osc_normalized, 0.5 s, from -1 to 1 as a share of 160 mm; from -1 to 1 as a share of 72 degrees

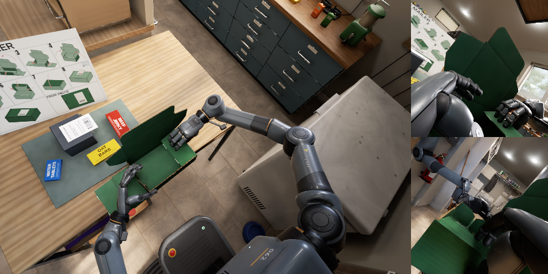R 543 -134 863, -6 49 -87, -10 86 49, 52, tips 17 12 124, 27 80 125, 6 82 125, -15 77 121. L 480 61 885, 7 -99 -9, -94 -4 -33, 91, tips 17 7 123, 28 -99 125, 6 -103 125, -19 -114 118. Base. Camera 310 90 1645, 23 -38 -89, -57 -80 20

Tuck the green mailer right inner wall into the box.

[0.035, -0.016, -0.114, -0.176, -0.027, 0.009, 0.21, -0.004, 0.024, -0.006, -0.002, -0.036, -0.004, 0.000, -0.032, -0.006, -0.002, -0.025, 0.000, 0.000, 0.000, 0.000, 0.000, 0.000, 0.000, -1.00, 0.000, 0.111, -0.039, 0.010, -0.068, -0.027, 0.000, -0.050, -0.020, -0.007, -0.040, -0.019, 0.000, 0.000, 0.000]
